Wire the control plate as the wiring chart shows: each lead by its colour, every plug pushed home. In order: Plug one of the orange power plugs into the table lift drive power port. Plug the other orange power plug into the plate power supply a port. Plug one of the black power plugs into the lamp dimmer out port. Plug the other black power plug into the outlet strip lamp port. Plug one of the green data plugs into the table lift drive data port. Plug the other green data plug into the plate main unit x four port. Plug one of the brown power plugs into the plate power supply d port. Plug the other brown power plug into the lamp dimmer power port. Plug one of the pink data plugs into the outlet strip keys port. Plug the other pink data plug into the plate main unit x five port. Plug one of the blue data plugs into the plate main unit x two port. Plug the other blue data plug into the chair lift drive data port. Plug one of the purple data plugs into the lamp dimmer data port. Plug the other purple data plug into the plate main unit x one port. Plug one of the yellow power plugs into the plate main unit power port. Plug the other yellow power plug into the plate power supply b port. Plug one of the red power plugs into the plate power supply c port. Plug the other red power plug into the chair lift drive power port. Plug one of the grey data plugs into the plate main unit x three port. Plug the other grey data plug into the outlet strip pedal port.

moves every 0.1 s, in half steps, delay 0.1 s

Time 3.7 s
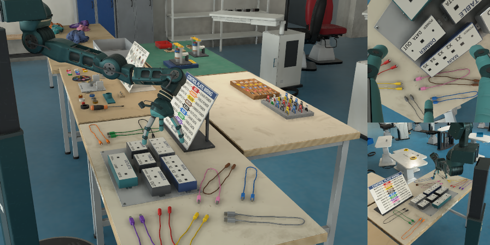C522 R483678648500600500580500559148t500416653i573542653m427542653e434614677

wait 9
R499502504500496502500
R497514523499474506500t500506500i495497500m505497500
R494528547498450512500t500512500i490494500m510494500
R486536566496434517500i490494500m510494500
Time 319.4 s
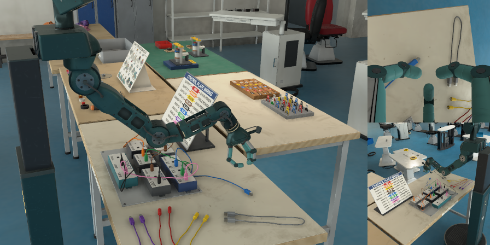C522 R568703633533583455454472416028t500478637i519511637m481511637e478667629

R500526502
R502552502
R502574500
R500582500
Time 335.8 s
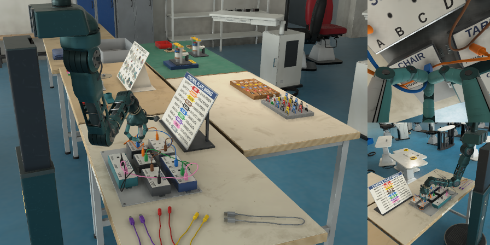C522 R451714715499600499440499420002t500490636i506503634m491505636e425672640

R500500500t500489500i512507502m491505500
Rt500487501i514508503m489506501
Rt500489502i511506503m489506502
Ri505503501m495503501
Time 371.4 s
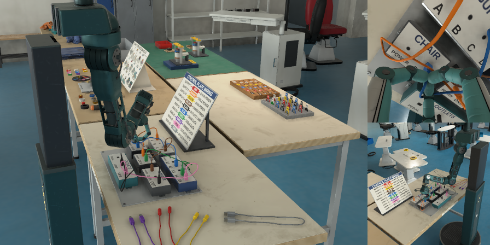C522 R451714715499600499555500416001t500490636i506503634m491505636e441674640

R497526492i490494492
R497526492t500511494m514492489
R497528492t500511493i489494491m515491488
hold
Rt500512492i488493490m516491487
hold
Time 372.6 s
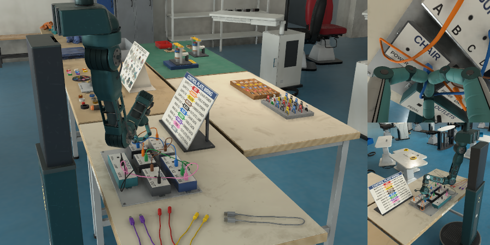C522 R451715715499600499555500416007t500487635i509505634m490506635e441674640

R498490498t500496500i505503501m491505501
R500470498t500500499i501501500m493504501
R500446500
R502428500t500501500m499500501
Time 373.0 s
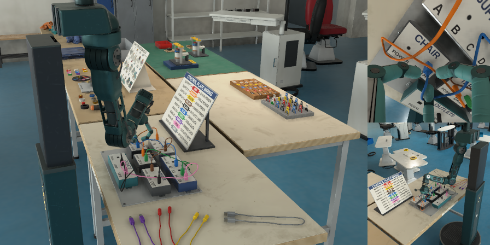C522 R451712715499600499555500416030t500477637i519511637m479512636e441674641

R508424499500500498500m503498500
R541440491500494488500
R578460482501486476500m503498500
R609476472498482468500
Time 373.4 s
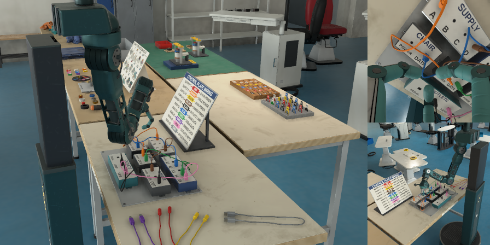C522 R454697714503600500556499417029t500478636i519511636m479512637e443672645

R625482466497482464500
R632490461495484464500
R632496457495484464500
R629500455494484467500
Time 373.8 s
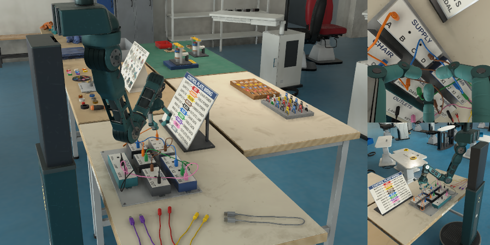C522 R480693707526596501564483425027t500478636i519511636m481511637e448671646

R629504451492484467500
R629504449490484469500
R628504445488482471500
R626500442489480473500
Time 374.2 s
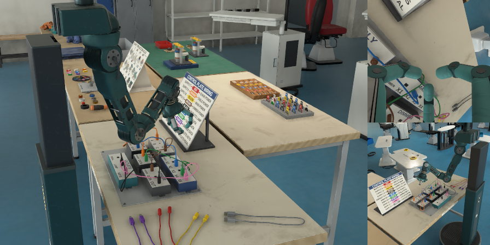C522 R508693697548588501566465434027t500478636i519511636m481511637e454671643

R623498440487480473500
R623494438485480474500
R621494434485478476500
R622490432485478476500
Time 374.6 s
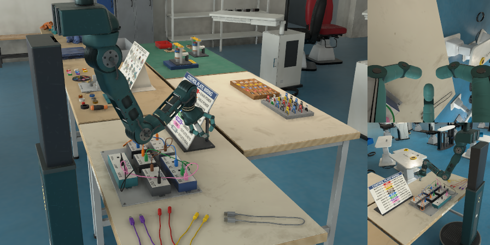C522 R534693685563578501567447448027t500478636i519511636m481511637e462669641

R620488430485478478500
R616486429483478478500
R608486430483478480500
R595486438486480482500
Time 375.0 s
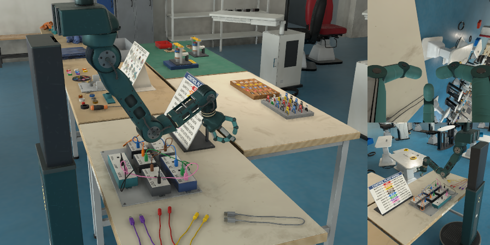C522 R560690670574567504564431465027t500478636i519511636m481511637e473665638

R576488450490484483500
R545492470
R515496490498498496500
hold
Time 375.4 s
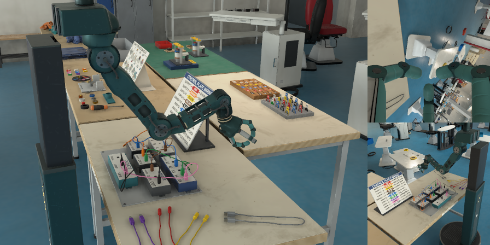C522 R576688660580559508560423478027t500478636i519511636m481511637e480661634

R498500502
hold
R500492500e500490500
R500474500e500474500
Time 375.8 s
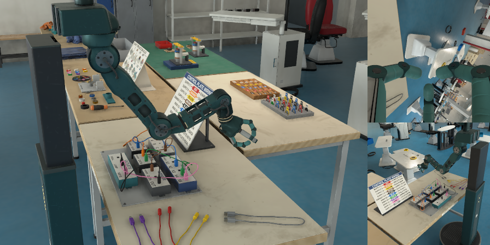C522 R577688660580559508559422478027t500478636i519511636m481511637e481661634

R500456500e500460500
R498448500e502454502
R498446500e502454502
R500452500e502456500
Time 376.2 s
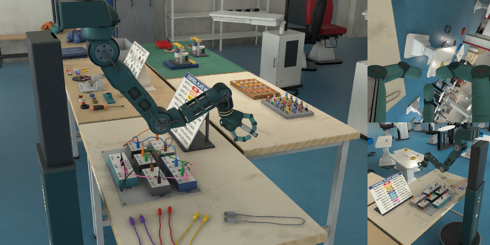C522 R577680660580559508559422478027t500478636i519511636m481511637e481654635

R500460500e500458500
R500470500e498460500
R500484500e496472499
hold
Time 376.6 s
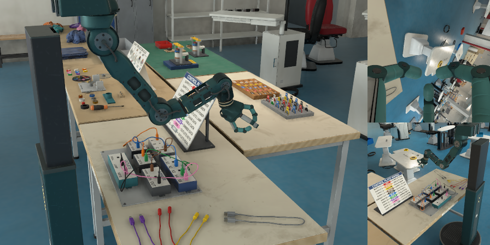C522 R577671660580559508559422478027t500478636i519511636m481511637e481645635

hold
hold
hold
hold
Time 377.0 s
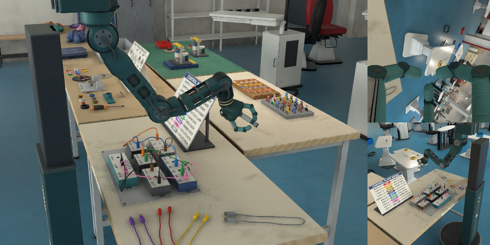C522 R576670660580559508559422478027t500478636i519511636m481511637e480644634

B494500505
B481500515
B466499528
R488494500 B454498539
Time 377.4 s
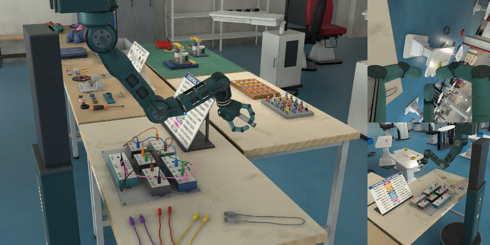C522 R572671662580560510560423480027t500478636i519511636m481511637e477644634

B445498546
B439497549
R498496498500498500500 B438497551
B440497550
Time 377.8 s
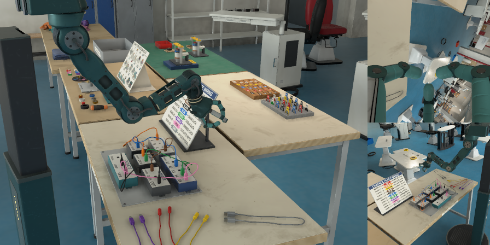C522 R541670672578559521562422488027t500478636i519511636m481511637e455644632

R506502499500500500500 B445498544
B455498537
B467499527
B481499515
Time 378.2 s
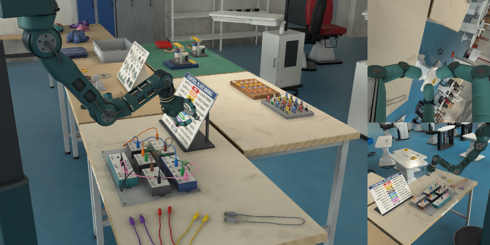C522 R513670677575559531563422496027t500478636i519511636m481511637e431644626

R510506503
hold
hold
hold
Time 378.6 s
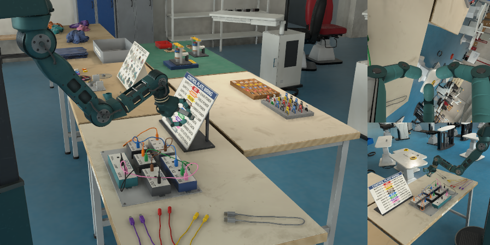C522 R511670677574559532563422497027t500478636i519511636m481511637e426644625

hold
hold
hold
hold
